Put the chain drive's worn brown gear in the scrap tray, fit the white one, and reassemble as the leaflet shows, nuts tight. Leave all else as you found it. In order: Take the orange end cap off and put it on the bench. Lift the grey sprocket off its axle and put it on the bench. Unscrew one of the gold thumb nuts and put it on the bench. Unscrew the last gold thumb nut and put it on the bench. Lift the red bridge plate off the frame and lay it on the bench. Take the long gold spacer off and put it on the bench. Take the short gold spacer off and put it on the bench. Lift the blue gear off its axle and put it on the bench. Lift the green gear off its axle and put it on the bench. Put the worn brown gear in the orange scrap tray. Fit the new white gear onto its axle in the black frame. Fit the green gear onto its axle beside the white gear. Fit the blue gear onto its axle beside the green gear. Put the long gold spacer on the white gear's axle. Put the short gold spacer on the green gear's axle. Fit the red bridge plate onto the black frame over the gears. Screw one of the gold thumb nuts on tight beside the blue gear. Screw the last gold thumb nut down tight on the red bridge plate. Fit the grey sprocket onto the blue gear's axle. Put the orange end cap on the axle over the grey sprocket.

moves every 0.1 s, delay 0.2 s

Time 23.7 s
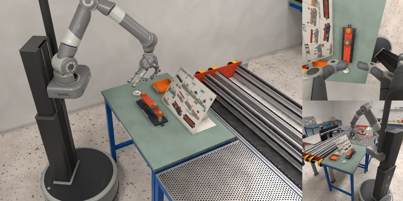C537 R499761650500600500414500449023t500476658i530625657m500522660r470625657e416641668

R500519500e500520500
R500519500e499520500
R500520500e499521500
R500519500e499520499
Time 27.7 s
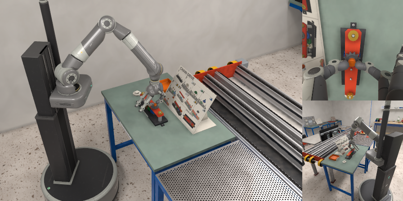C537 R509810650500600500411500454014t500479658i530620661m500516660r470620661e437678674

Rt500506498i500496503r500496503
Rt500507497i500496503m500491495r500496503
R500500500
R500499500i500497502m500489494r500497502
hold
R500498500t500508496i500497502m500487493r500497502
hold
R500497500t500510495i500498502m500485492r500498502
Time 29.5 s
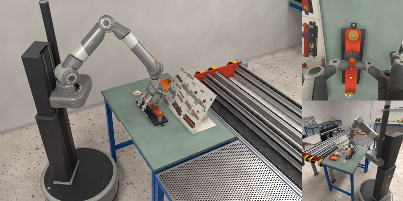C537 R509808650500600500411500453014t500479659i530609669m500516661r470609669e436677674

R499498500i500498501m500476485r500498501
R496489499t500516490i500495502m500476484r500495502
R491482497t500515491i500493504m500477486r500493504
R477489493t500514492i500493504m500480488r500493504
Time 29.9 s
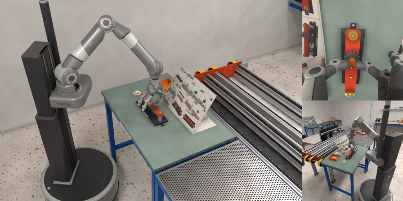C537 R508807650500600500411500454013t500479659i530605671m500516661r470605671e436677674

R464502489t500512493i500494503m500481489r500494503
R459514488i500495502m500483490r500495502
R460521488t500511494m500484491
R462525488t500510494
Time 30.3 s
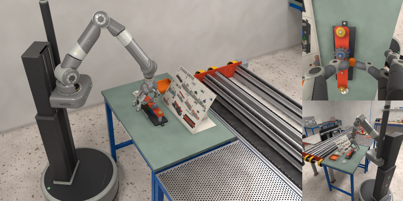C537 R497805646500600500411500454013t500479659i530597675m500516661r470597675e429670672

R463527489m500485491
R464530489m500486492
R467532490
R475533492
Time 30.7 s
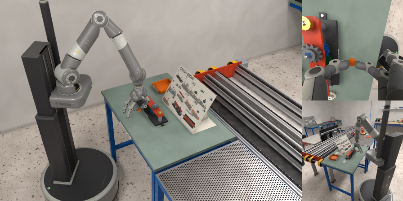C537 R480817641500600500411500453013t500479659i530595676m500516661r470595676e428667669

R482532494t500509495
R490524497
R496515499
R499507500
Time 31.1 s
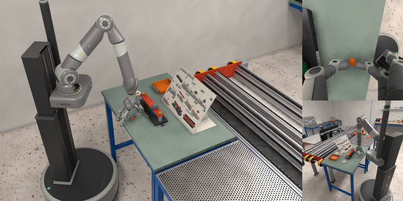C537 R470831638500600500411500454014t500479659i530595676m500516661r470595676e436671664

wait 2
Rt500507496m500490494
Rt500502499m500496499
Rt500499500m500501500
Rt500497500m500502500
Rt500496500m500504500
Rt500494500i500504498m500507500r500504498
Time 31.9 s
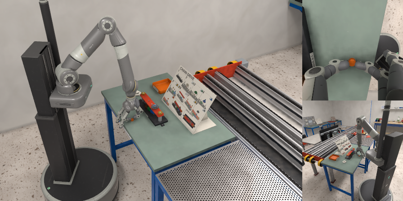C537 R470834638500600500411500454014t500479659i530595676m500516662r470595676e439673662

R500500500t500497499i500515492m500506499r500515492
Rt500499499i500517491m500503499r500517491
Ri500520487r500520487
Ri500516489r500516489
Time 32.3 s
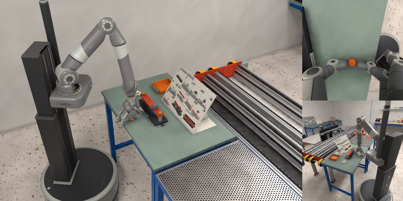C537 R470834638500600500411500454024t500474659i530600674m500522661r470600674e439673662

R500498500i500512491r500512491
R501488500
R504475501t500501500i500502498r500502498
R512466504
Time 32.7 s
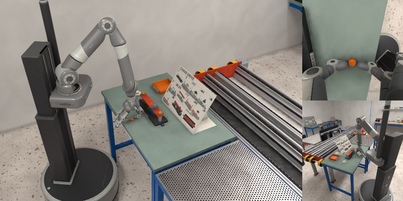C537 R470833638500600500411500454025t500475658i530622659m500523661r470622659e439673662

R522462507t500496500i500501499m500504500r500501499
R532466510500500500500i500503497r500503497
R538472511
R543478512
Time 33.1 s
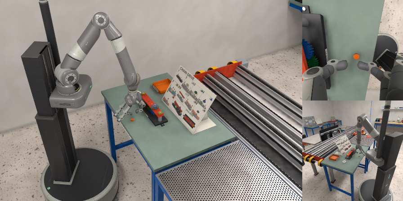C537 R475820640500600500411500454025t500475658i530622660m500523661r470622660e429667667

R546483513
R546488514
R544492513
R534499510
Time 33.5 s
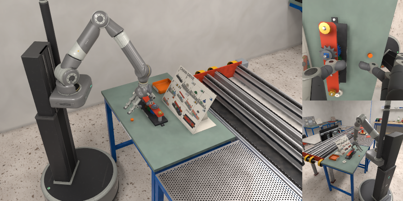C537 R493809645500600500411500454032t500471658i530622659m500527661r470622659e429670672

R522505507
R511504503
hold
R500500500
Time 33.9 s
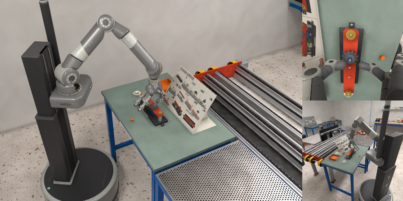C537 R508808649499600500411499454033t500471658i530622659m500527661r470622659e436677675

hold
R500501500
R500504499
R499508499
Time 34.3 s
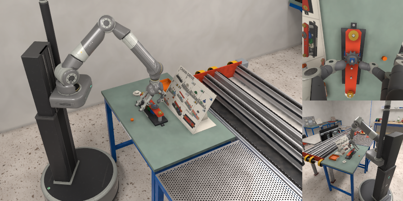C537 R509809650500600500411500454033t500471658i530622659m500527661r470622659e436677675

R500510500
R500509501
hold
hold
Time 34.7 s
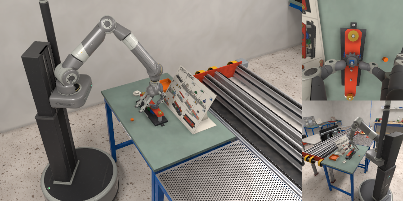C537 R509812649500600500411500454033t500471658i530622659m500527661r470622659e437679675

hold
Rt500508499i500503497m500494499r500503497
hold
hold
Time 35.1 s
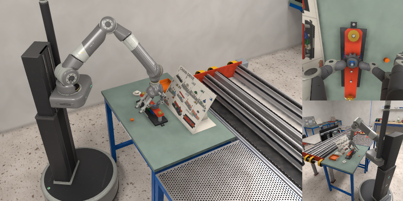C537 R509813650500600500411500454032t500471658i530622659m500526661r470622659e438679675

Rt500499500i500503497m500495500r500503497
R499501499t500500499i500502498m500496498r500502498
Rt500503498i500499500m500493497r500499500
Rt500506496i500495504m500491495r500495504
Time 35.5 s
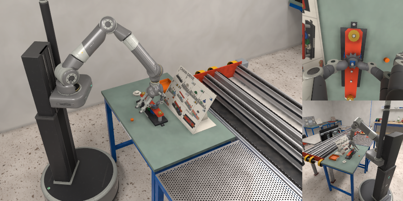C537 R509813650500600500411500454024t500475658i530621660m500522661r470621660e438679675

Rt500506497i500493505r500493505
Rt500507497i500494504m500490496r500494504
Ri500497502r500497502
Ri500499500r500499500
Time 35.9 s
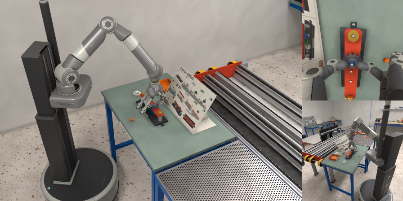C537 R509813650500600500411500454024t500474658i530611668m500521660r470611668e438679675

hold
hold
R500488500
R500475501
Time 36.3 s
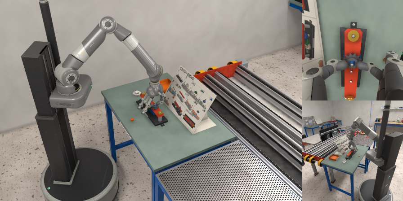C537 R509813650500600500411500454024t500474658i530603673m500521660r470603673e438679675

R499463503
R498460508
R493473523
R486492536
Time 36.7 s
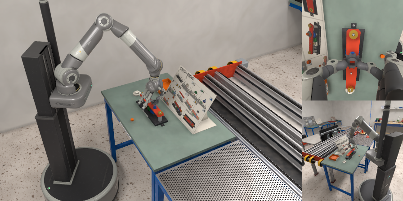C537 R508801651501600500411501454024t500475658i530602674m500522661r470602674e433674674

R476510536
R467521528
R460525520
R457526516
